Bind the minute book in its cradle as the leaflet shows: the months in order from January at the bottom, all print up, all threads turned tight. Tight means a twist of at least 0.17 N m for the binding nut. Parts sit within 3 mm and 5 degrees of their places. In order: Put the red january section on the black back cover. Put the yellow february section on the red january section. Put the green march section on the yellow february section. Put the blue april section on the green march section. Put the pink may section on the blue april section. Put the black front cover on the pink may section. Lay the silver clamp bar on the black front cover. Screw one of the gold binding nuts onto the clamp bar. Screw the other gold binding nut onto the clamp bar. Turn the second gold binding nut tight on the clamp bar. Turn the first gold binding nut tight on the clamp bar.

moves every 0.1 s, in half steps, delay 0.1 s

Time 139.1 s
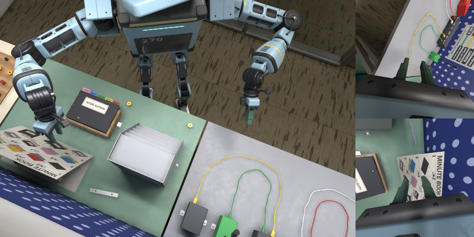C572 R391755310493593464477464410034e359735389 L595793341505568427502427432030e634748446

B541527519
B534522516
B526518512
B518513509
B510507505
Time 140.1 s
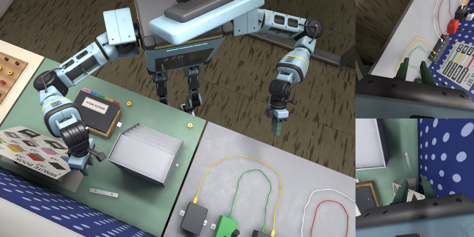C572 R422755283496593464484464408034e383735359 L623793330510568427507427432030e654748436

hold
hold
hold
R501514496504500498500
R502532487507500497500
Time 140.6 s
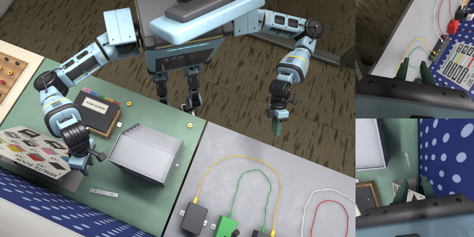C572 R422755283496593464484464408034e384735359 L623793329510568428507427432030e654748436

R503556475513500495500
R503576468520500492500
R503590463523500492500
R503592463521500490500
R504594469524500490500
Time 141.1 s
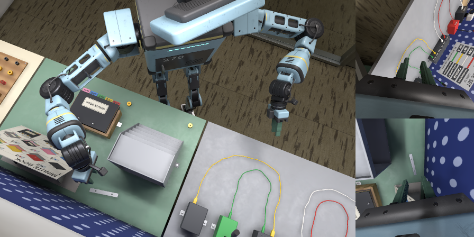C572 R423771276501597478482478404034e389740353 L623793329510568428507427432030e654748436

R504592473521500490500
R502590477515500493500
R499582480507500497500
R499582484503500499500
R497582486503500499500
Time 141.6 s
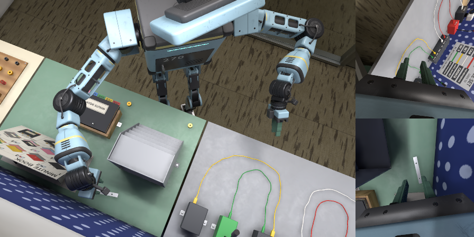C572 R424796269509599494481496402034e399748346 L623793329510568428507427432030e654748436

R495582489504500498500
R497578491504500498500
R499562494503500499500
R499540497
R498520499500500500500
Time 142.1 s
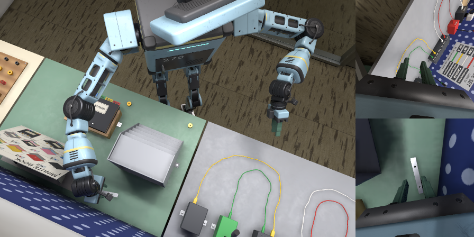C572 R423816266510599498481500402034e407755343 L623793329510568428507427432030e654748436

hold
hold
hold
hold
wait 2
R498512499
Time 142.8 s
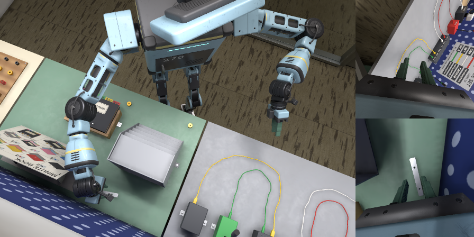C572 R423819266510599498481500402034e407756343 L623793329510568428507427432030e654748436

R496524495
R496536495
R496540495
R501538496
R501534498
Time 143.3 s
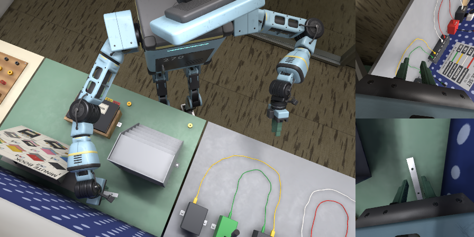C572 R422827265510599498481500402034e411758342 L623793329510568428507427432030e654748436

R503528499500498500500
R502522501
R503512499
hold
hold
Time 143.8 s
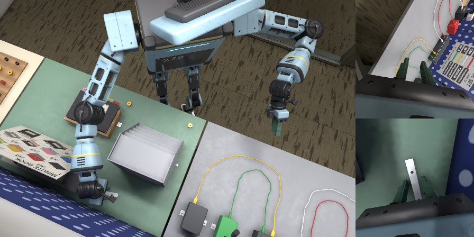C572 R423833264510599498482500402034e415760341 L623793329510568428507427432030e654748436

R498500499500500500465
hold
hold
hold
hold
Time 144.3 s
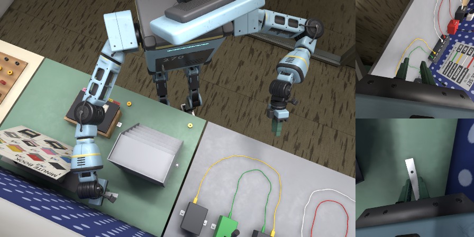C572 R422832264510599498482500402017e415760340 L623793329510568428507427432030e654748436

hold
R502486501
R501470503
R503446507
R505428513
R506410516
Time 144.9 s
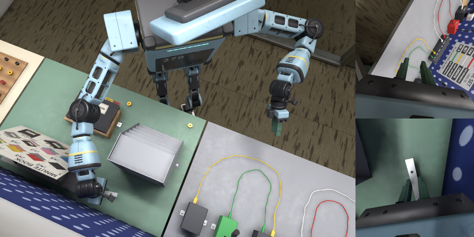C572 R423824265510599498482500402017e411758342 L623793329510568428507427432030e654748436

R507402517500500500500
R510398514496500502500
R509398511491500503500
R509398508488500504500
R509396508487500505500
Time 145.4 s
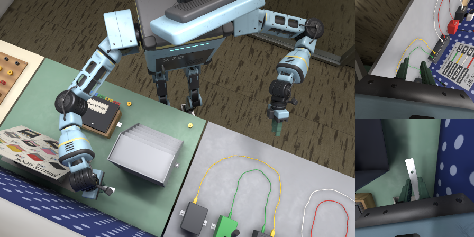C572 R425797269508599493482494402017e399749346 L623793329510568428507427432030e654748436

R512400511487500505500
R515400510484500506500
R522402510485498504500
R533404513486494503500
R542410517487490498500
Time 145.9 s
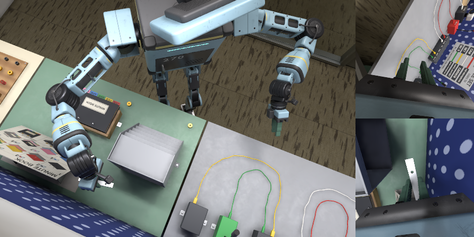C572 R430770272504598479484479403017e394741349 L623793329510568428507427432030e654748436

R545422516488488496500
R535442512490490498500
R524464507494494498500
R512484504497496498500
R504494501
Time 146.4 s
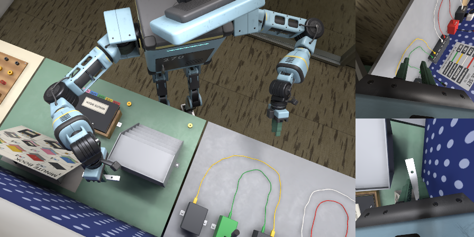C572 R439754275507595470491471405017e395736348 L623793329510568428507427432030e654748436

R500500500500500500500
hold
B500500499
B498501493
B494502482
B491503469
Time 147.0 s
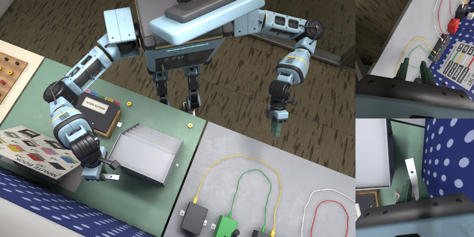C572 R437754277507595470490471405017e394736349 L622793328509568427506427432030e654748435

B487504456
B484505446
B482506437
B480507431
B479508427
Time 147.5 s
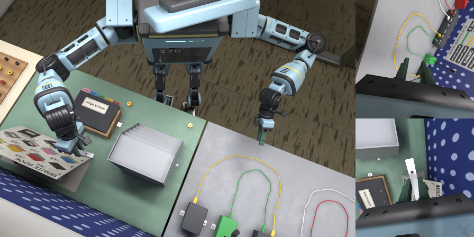C572 R409754302501595469472470409017e382736378 L601793317495568427492427432030e653748418

B479508425
B479508425
B479508428
B481507434
B483506440
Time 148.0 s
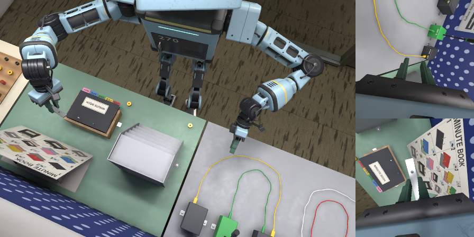C572 R380754347493595470448470420017e374736427 L568793308475568431474427437030e646748390

B486505449
B489503461
B492502474
B496501487
hold
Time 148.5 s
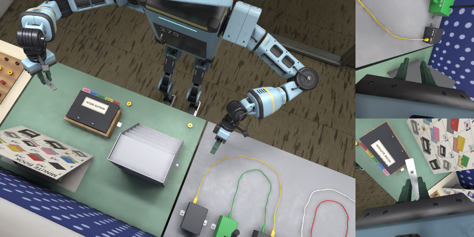C572 R369754375488595471436470429017e376736458 L549793307465568436465427442030e637748375

hold
hold
hold
hold
hold
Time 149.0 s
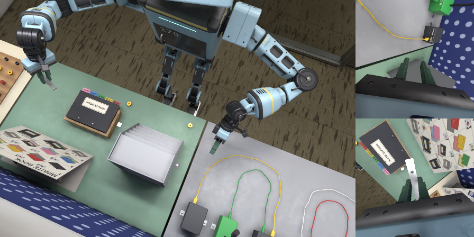C572 R369754374488595471436471429017e377736459 L549793307465568436465427442030e637748374

hold
R508514496503498499500
R518530491504494498500
R534552482508490496500
R545572478509486494500
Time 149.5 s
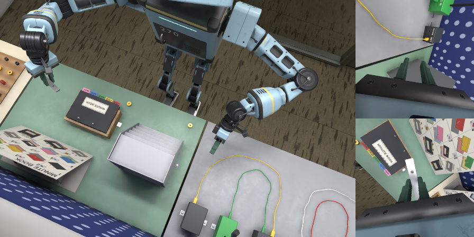C572 R373760373491596474439474425017e377738457 L549793307465568436465427442030e637748374

R551584475510484492500
R555586473513484492500
R555586473513484492500
R555588473512484494500
R554586474512484494500
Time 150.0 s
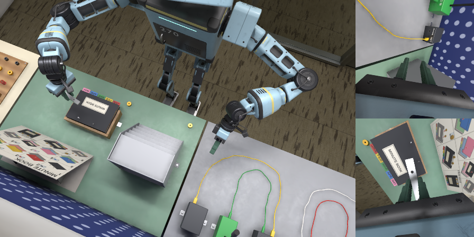C572 R388784365501599484450487415017e381747449 L549793307465568436465427442030e637748374

R554586474512484494500
R553584473510484492500
R549578475510484492500
R537558482508488496500
R522536489505494496500
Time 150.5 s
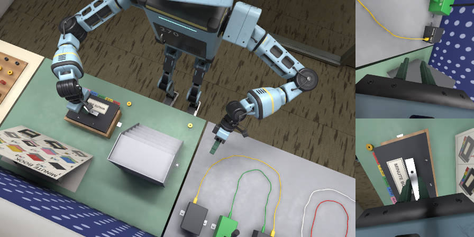C572 R401805359508600495462499408017e388756438 L549793307465568436465427442030e637748374

R511516495
R504506501500498500500
hold
hold
hold
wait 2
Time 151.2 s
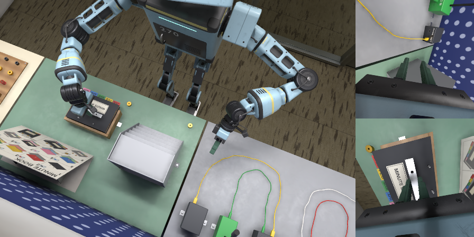C572 R402807359509599496463500407017e389757437 L549793307465568436465427442030e637748374

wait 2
R495500487
R490500476
R487502466
R485502463
R487500466
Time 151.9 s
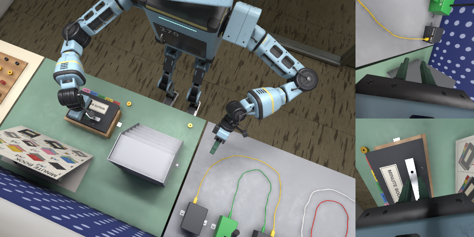C572 R400807352510599496463500407017e393756431 L549793307465568436465427442030e637748374

R488500475
R491502484
R496506495
R500510500
R500512500
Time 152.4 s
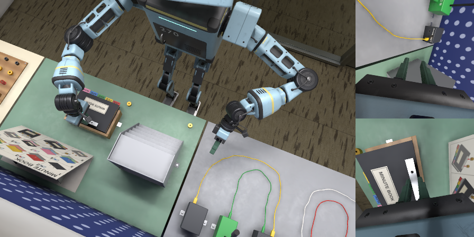C572 R398808348509599496463500407017e395755427 L549793307465568436465427442030e637748374

R500512500
R500512500
R500512500
R500510500
R500508500
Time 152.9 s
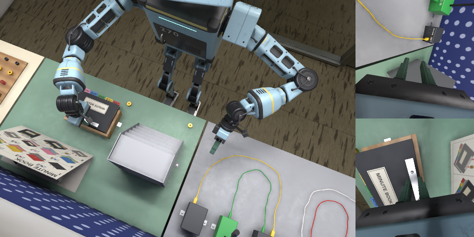C572 R398812348509599496463500407017e396756427 L549793307465568436465427442030e637748374

R500506500
R502506501
R502506501
R500506500
hold
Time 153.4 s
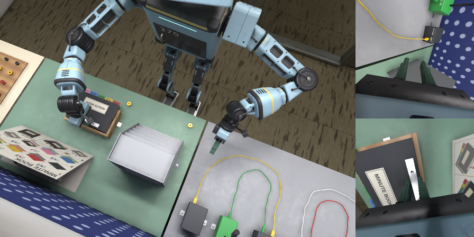C572 R398813348509600496463500407017e396757427 L549793307465568436465427442030e637748374

hold
hold
hold
R500500500500500500511
hold
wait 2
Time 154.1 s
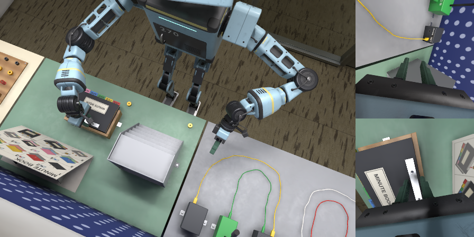C572 R398813348509599496463500407028e396757427 L549793307465568436465427442030e637748374

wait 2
R500486500
R500474500500500500512
R500468500
R502468504499502497500
R515466510496506492500
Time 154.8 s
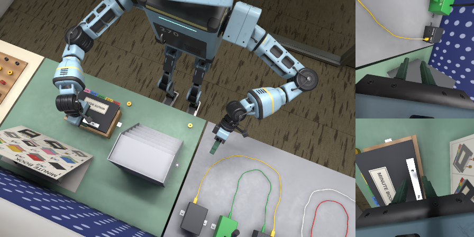C572 R398809348509599496463500407040e395755427 L549793307465568436465427442030e637748374

R531464519492510487500
R548454529490514479500
R560442537489518473500
R567436544491518472500
R571438549491518472500
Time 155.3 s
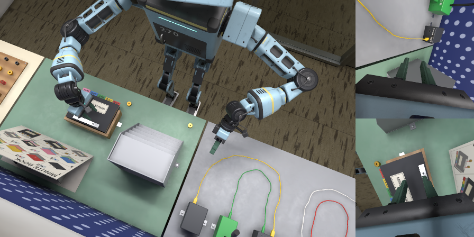C572 R410795356525596486452500413040e387756440 L549793307465568436465427442030e637748374

R573442553491518472500
R575450560493518471500
R578466564491518472500
R576484565487518474500
R567508561483518476500
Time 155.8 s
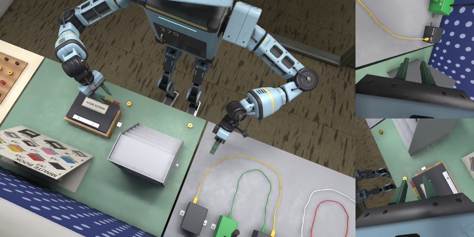C572 R428783370542587473439505421040e382758454 L549793307465568436465427442030e637747374

R557532554480520476500
R544560545479524481500
R531578536483526486500
R515590527486528493500
R501596520491532499500
